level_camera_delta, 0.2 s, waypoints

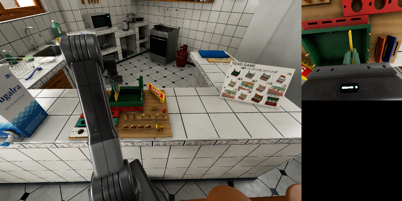R -251 544 702, 0 100 0, -100 0 -2, 5. Base. Head -32 42. Camera 675, 0 67 74, 100 0 0

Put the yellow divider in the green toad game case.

R500505500500500500495 B500500500
